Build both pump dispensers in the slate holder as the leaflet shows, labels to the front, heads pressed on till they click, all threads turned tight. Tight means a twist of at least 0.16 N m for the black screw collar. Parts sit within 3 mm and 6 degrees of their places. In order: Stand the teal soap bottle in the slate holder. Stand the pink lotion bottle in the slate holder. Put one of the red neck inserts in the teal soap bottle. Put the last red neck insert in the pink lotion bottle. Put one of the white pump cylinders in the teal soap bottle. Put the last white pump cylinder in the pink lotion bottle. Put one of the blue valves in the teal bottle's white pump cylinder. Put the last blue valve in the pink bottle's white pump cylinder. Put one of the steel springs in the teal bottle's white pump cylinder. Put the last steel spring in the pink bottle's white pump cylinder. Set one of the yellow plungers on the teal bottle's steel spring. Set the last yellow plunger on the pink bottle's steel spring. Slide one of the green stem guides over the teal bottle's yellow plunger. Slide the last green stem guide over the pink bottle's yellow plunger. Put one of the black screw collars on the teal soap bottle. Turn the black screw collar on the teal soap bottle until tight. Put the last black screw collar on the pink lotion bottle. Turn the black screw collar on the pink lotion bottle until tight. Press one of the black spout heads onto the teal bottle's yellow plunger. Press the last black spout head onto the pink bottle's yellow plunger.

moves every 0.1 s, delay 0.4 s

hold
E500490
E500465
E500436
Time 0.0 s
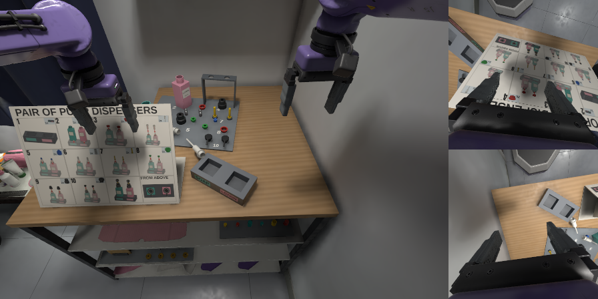C547 R548569342500600500400500492094e566507260 L433584345500600500400500492094e410520265 E495547

E500416
E500419
E500444
hold
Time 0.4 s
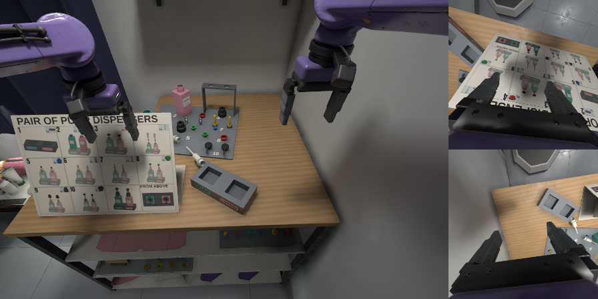C541 R548571341500600500400500492094e567509259 L433587344500600500400500492094e410522264 E495541

hold
hold
hold
hold
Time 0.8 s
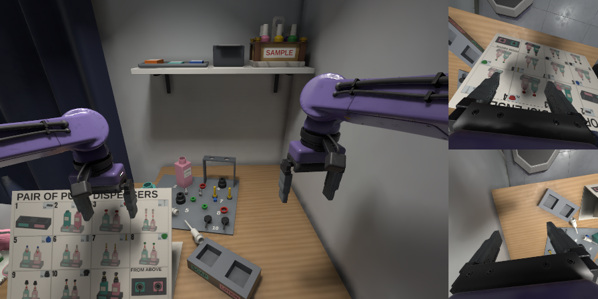C525 R548578339500600500400500493094e566516258 L433593342500600500400500493094e410529262 E495525

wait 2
R500496500e500496500 L500496500e500496500
R500490500e500490500 L500490500e500490500
R500482500e500482500 L500482500e500482500
R500474499e500477500 L500474499e500476500
R500468499e500474499 L500468499e501473499
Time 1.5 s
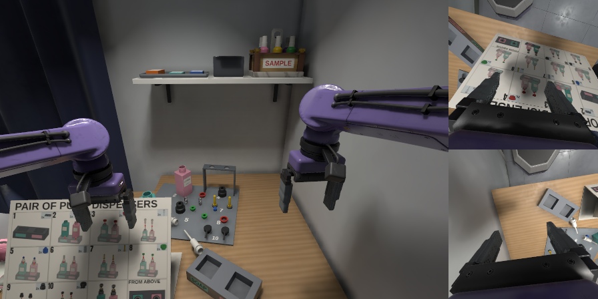C525 R548578339500600500400500493094e566516258 L433593342500600500400500493094e410529262 E495524

R500469500e500474499 L500468500e501473499
R500472500e500474500 L500471500e501474500
R500474500e500474500 L500474500e500474500
R500474500e500474500 L500475500e500474500
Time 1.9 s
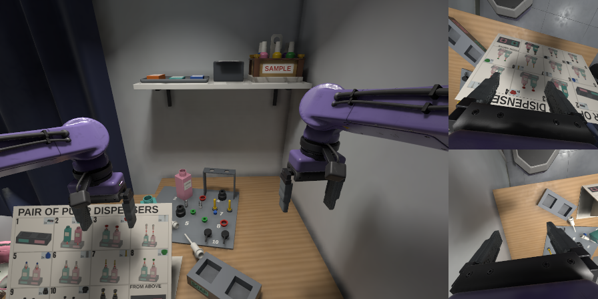C525 R548577339500600500400500493094e567517257 L433593342500600500400500493094e410530262 E495524

R500474500e500474500 L500475500e500474500
R500474500e500474500 L500474500e500474500
R500475500e500474500 L500474500e500474500
R500474500e500474500 L500474500e500474500
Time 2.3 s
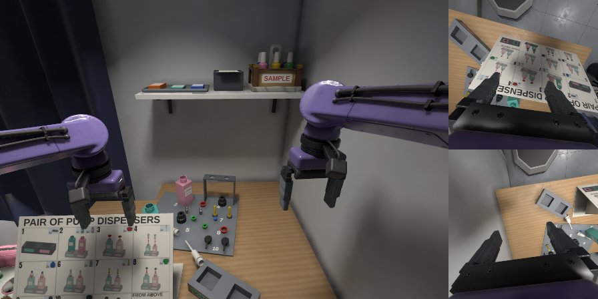C525 R548576339500600500400500493094e566517257 L433591342500600500400500493094e410530262 E495524

R500475500e500474500 L500475500e500474500
R500475500e500474500 L500476500e500474500
R500479500e500474500 L500479500e499475501
R500486500e500480500 L500486500e499481501
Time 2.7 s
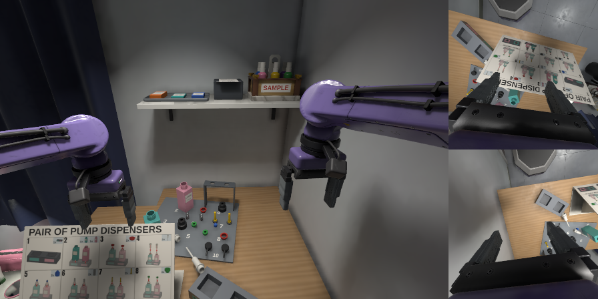C525 R548576339500600500400500493094e566516258 L433591342500600500400500493094e410529262 E495524

hold
hold
hold
R500499500
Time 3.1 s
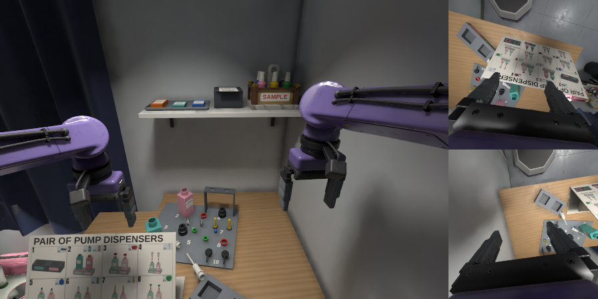C525 R548577339500600500400500493094e566517258 L433592342500600500400500493094e410530262 E495524

hold
hold
R498503497499500500500
R489518487493499500500
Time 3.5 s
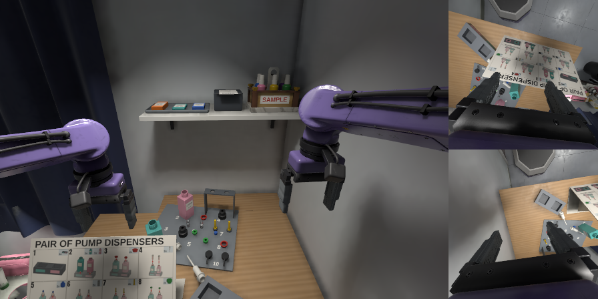C525 R548578339500600500400500493094e566516258 L433593342500600500400500493094e410529262 E495524

R474545466483498500500e485502508
R462572440472498499500e474504513
R459584419466500497500e467506516
R467576415466501496500e469508515
R479553431474502496500e477507512
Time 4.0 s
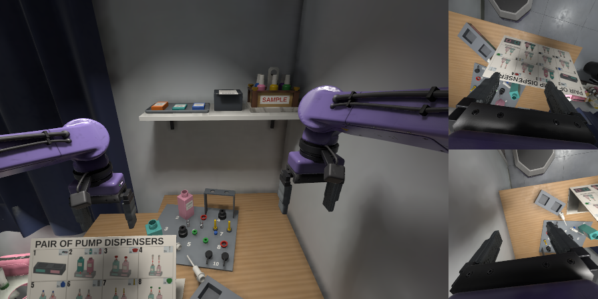C525 R546581337500600496400500492094e565516259 L433593342500600500400500493094e410529262 E495524

R491528459485501498500e487505507
hold
hold
hold
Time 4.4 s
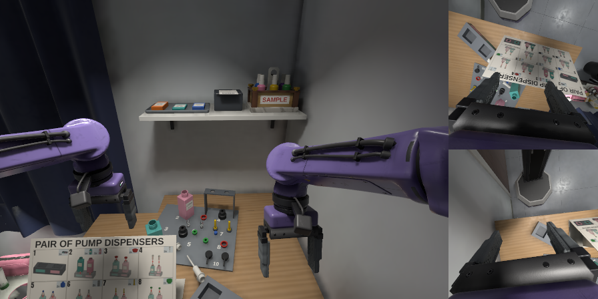C525 R534605315503593464400500491094e557518262 L433593342500600500400500493094e410529262 E495524

hold
hold
B500500504
B500500511
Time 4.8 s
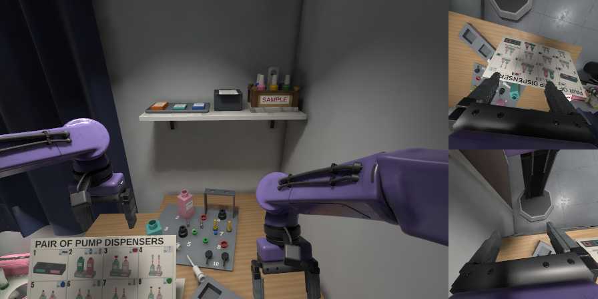C525 R532612305504588453400500492094e553519264 L433593342500600500400500493094e410529262 E495524

B500500521
L499500499 B500500531
R498500500 L498500499 B500500540
B500500548
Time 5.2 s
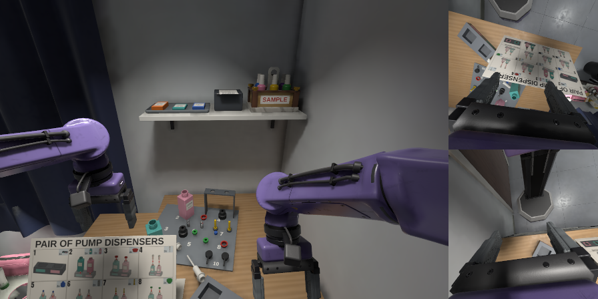C525 R532612305504588452400500492094e553519264 L433593342500600500400500493094e410529262 E495524

B500500555
L499500499 B500500562
B500500568
B500500574
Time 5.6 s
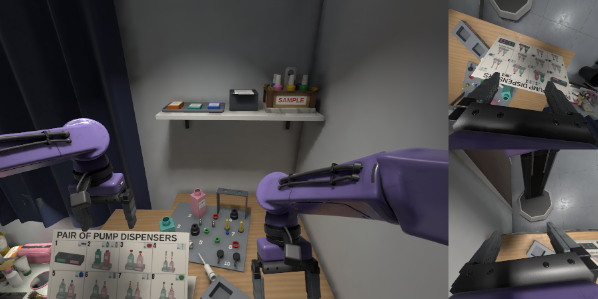C525 R532612305504588452400500492094e552519265 L433593342500600500400500493094e409529260 E495524

B500500579
R499499499 L499499499 B500500583
B500500585
B500500587
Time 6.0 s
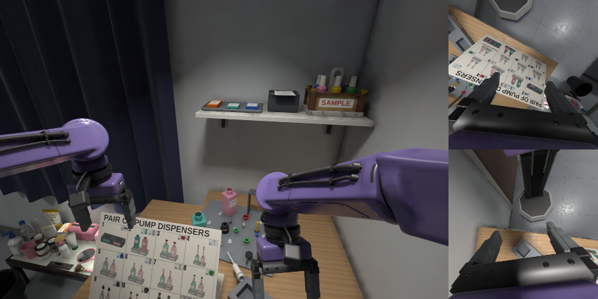C525 R531612305504588452400500492094e553519264 L433593342500600500400500493094e409529262 E495524

R500500500 B500500588
B500500588
B500500586
L500500500 B500500584
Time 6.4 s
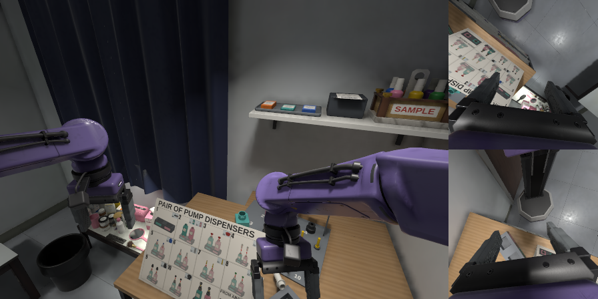C525 R531612305504588452400500492094e552519266 L433593342500600500400500493094e408529259 E495524

R500500499 B500500581
B500500577
B500500572
B500500566
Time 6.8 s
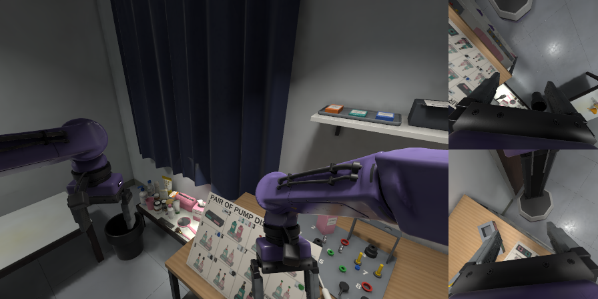C525 R531612305504588452400500492094e553519264 L433593342500600500400500493094e410529262 E495524

B500500559
B500500551
L502500500 B500500543
R502500500 B500500535
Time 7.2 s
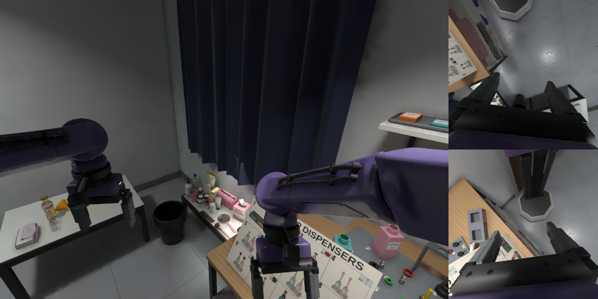C525 R531612305504588452400500492094e552519265 L433593342500600500400500493094e409529260 E495524

B500500526
B500500517
L502499501
B506500502
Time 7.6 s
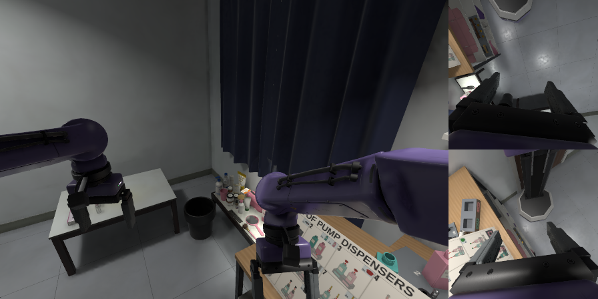C525 R531612305504588452400500492094e553519265 L433593342500600500400500493094e409529261 E495524

B518500500
R501500501 B532500500
B545500499
B555500499
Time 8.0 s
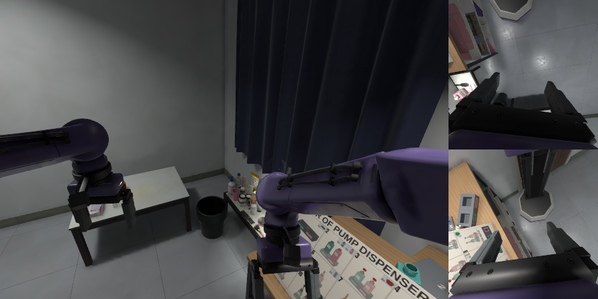C525 R532612305504588452400500492094e553519265 L433593342500600500400500493094e410529263 E495524

B562500500
B565500500
B565500500
B562500500
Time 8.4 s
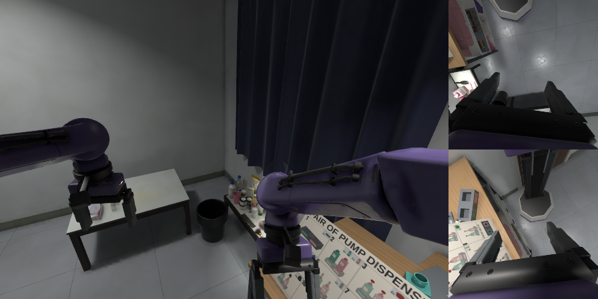C524 R532611305504588453400500492094e553519268 L433593343500600501400500493094e410529266 E495524

B554500500
B544500500
B531500500
B517500500
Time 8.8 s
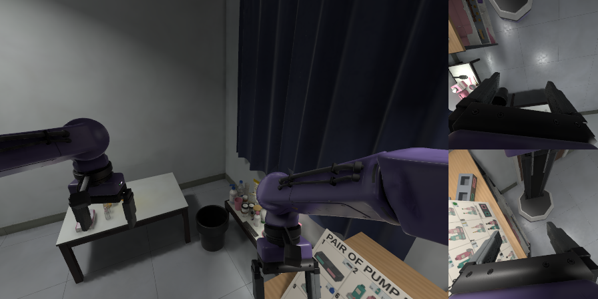C525 R532612305504588452400500492094e553519267 L433593342500600500400500493094e410529265 E495524

B505500494
B500500480
R501499497 B499500464
L503500501 B499500458
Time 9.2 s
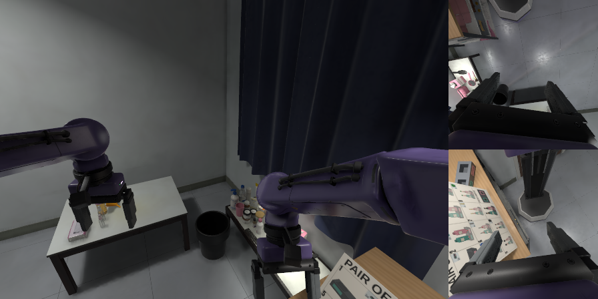C525 R532612304504588452400500492094e553519263 L433594342500600500400500493094e410529261 E495524

B500500467
hold
L497500499 B500500497
B499500499
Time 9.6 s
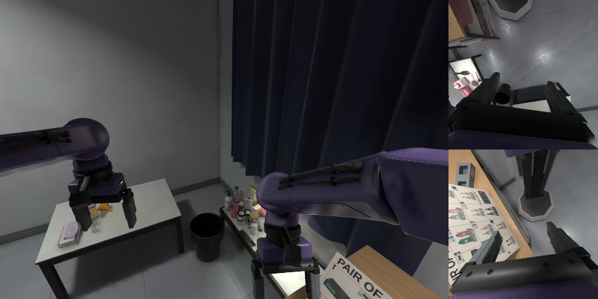C524 R532611305504588453400500492094e555519264 L434593343500600501400500493094e411529264 E495524

B500500496
B500500494
L503500501 B500500492
B500500490
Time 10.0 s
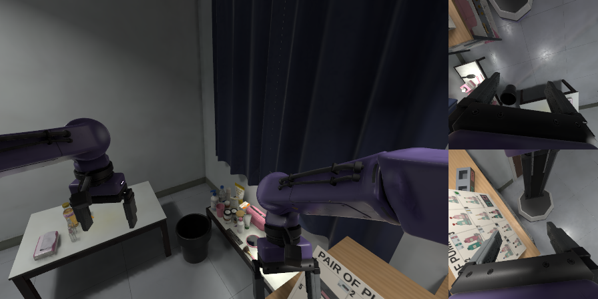C525 R532612305504588452400500492094e553519264 L433593342500600500400500493094e410529262 E495524

B500500488
B500500487
B500500486
B500500485
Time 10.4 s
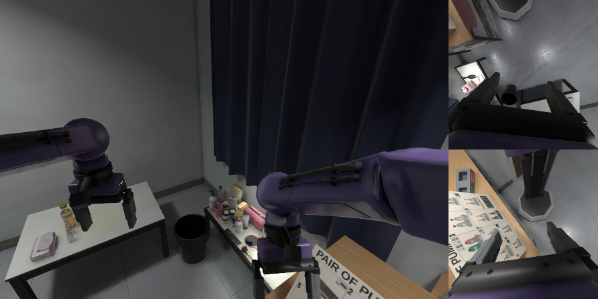C525 R532612305504588452400500492094e553519264 L433593342500600500400500493094e410529262 E495524

B500500483
B500500483
B500500482
B500500482
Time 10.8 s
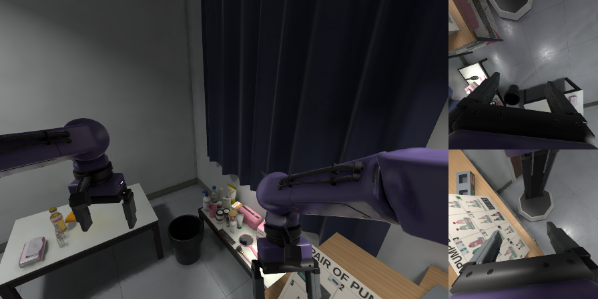C525 R532612305504588452400500492094e554519264 L433593342500600500400500493094e410529263 E495524

B500500481
B500500481
B500500481
R500500500 B500500482
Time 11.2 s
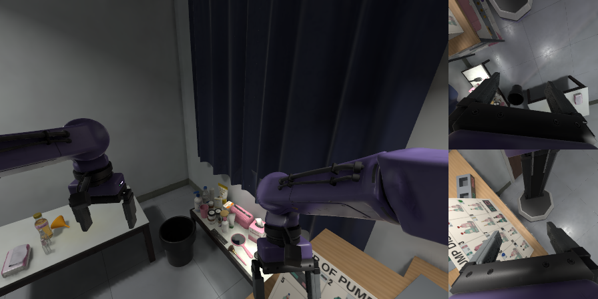C525 R532612305504588452400500492094e553519264 L433593342500600500400500493094e410529262 E495524

B500500482
B500500483
B500500483
B500500484
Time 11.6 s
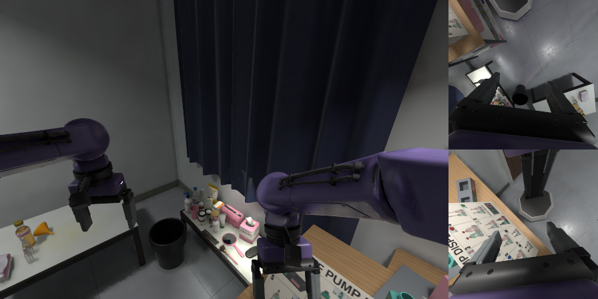C525 R532612305504588452400500492094e554519264 L433593342500600500400500493094e410529263 E495524

B500500485
B500500486
B500500488
B500500489
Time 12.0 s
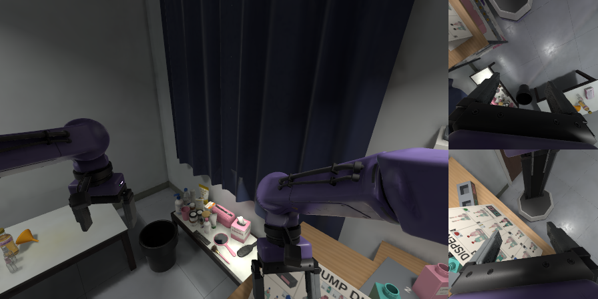C525 R532612305504588452400500492094e553519264 L433593342500600500400500493094e410529262 E495524

B500500491
B500500492
B500500494
B500500496
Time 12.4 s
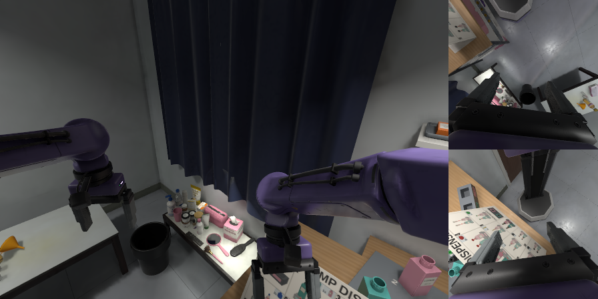C525 R532612305504588452400500492094e553519264 L433593342500600500400500493094e410529262 E495524

B500500498
hold
B500500499
hold
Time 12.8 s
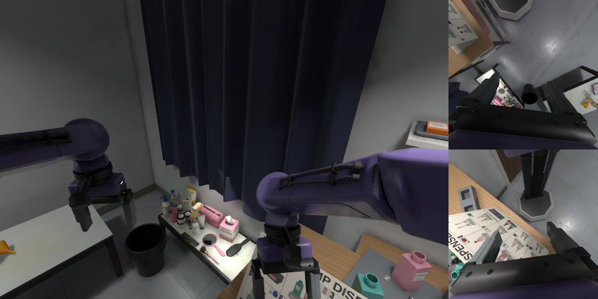C525 R532612305504588452400500492094e553519264 L433593342500600500400500493094e410529262 E495524

B500500498
B500500498
B500500497
B500500496
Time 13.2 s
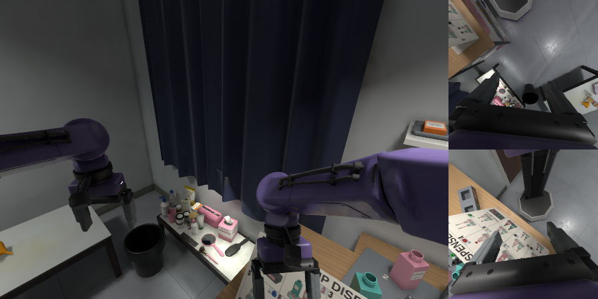C525 R532612305504588452400500492094e553519264 L433593342500600500400500493094e410529262 E495524

B500500495
B500500495
B500500495
B500500494
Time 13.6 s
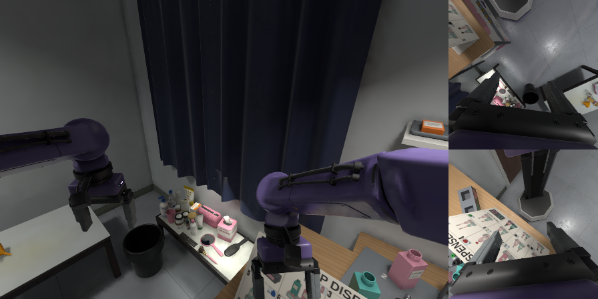C525 R532612305504588452400500492094e553519264 L433593342500600500400500493094e410529262 E495524

B500500493
B500500493
B500500493
B500500492
